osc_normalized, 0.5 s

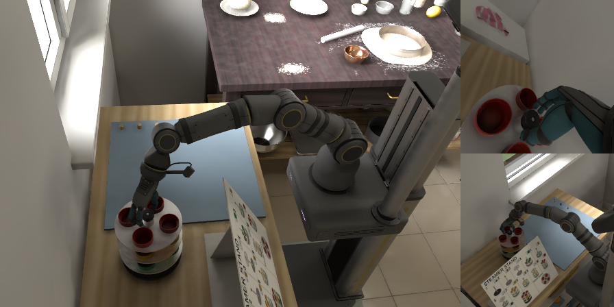R 640 163 199, -1 -2 -100, 66 75 -2, 42, tips 12 12 105, 18 66 106, 3 67 105. Base. Camera 588 807 1095, -16 -68 -72, -99 15 8

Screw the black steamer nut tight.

[0.004, -0.003, 0.001, 0.005, -0.005, 0.092, -0.05, 0.000, 0.000, 0.000, 0.000, 0.000, 0.000, 0.000, 0.000, 0.000, 0.000, 0.000, 0.000]
